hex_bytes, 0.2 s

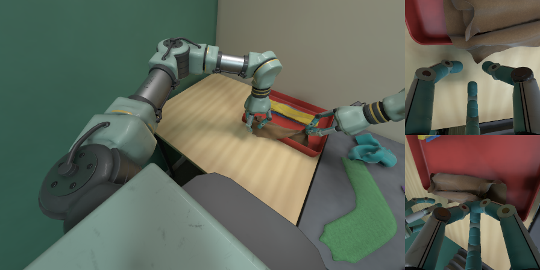R 414 389 346, -41 83 37, 20 48 -85, 0, tips 0 -6 147, 7 0 142, -4 8 148. L 219 428 406, 11 99 -9, 98 -12 -17, 36, tips 0 26 146, 22 -13 147, -22 -13 147. Base. Camera 484, 0 77 64, 100 0 0

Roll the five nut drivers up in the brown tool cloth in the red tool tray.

800800800800800800FD8800800800800800800800800800802812846848850805CB48007E77FF7DF80E801802802800800800800
